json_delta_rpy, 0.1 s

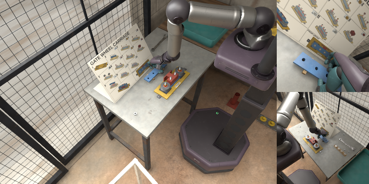R 494 152 822, 0 0 -100, 100 1 0, 32, tips 16 14 108, 16 79 109, 6 43 74, -10 40 66, -21 39 60. Base. Camera -75 898 1883, 42 -42 -81, -76 -65 -6

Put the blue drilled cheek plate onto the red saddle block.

{"arm": {"position": {"x": -0.4, "y": -0.7, "z": -3.4}}}
